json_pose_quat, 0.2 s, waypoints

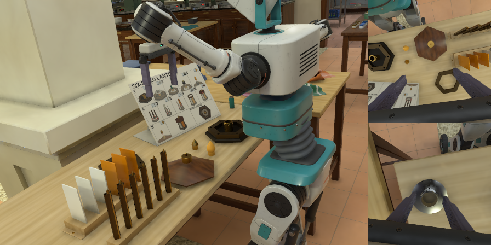R 305 -396 838, 0 0 -100, 26 97 0, 72. L 380 223 1140, 0 0 -100, 0 100 0, 128. Base. Camera -447 1132 1502, 59 -71 -38, -80 -59 -11
{"right": {"position": [0.305, -0.396, 0.838], "rotation": [0.001, -0.131, -0.991, 0.000], "gripper": 0.072}, "left": {"position": [0.380, 0.223, 1.140], "rotation": [0.000, 0.000, 1.000, 0.000], "gripper": 0.128}, "base": [0.000, 0.000, 0.000]}

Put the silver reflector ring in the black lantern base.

{"right": {"position": [0.304, -0.396, 0.838], "rotation": [0.001, -0.130, -0.991, 0.000], "gripper": 0.036}, "left": {"position": [0.379, 0.224, 1.140]}}
